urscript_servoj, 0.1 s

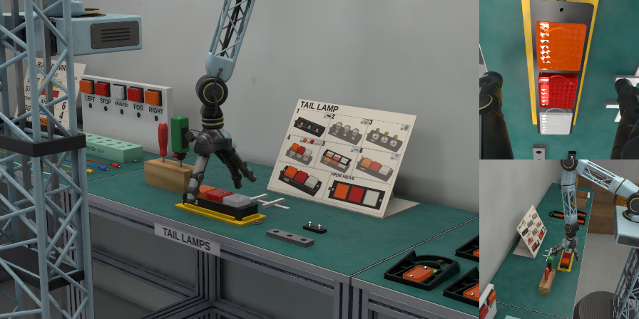R joints 19 70 8 127 22 -20 -37, 455 -75 66, 2 -1 -100, 100 -1 2, 152, tips 0 -91 177, 30 123 159, 0 91 178, -30 121 160. Torso joints 772. Camera -1049 -1587 669, 71 67 -24, 69 -73 0
servoj([0.3293, 1.2206, 0.1316, 2.2150, 0.3892, -0.3421, -0.6497])
rq_move(0)
set_thumb([0.000, -0.091, 0.177])
set_index([0.030, 0.123, 0.159])
set_middle([0.000, 0.091, 0.178])
set_ring([-0.030, 0.121, 0.160])
set_torso([0.772])

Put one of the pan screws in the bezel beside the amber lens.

servoj([0.3286, 1.2164, 0.1313, 2.2178, 0.3898, -0.3405, -0.6494])
set_thumb([0.000, -0.090, 0.176])
set_index([0.030, 0.124, 0.157])
set_middle([0.000, 0.088, 0.178])
set_ring([-0.030, 0.125, 0.156])
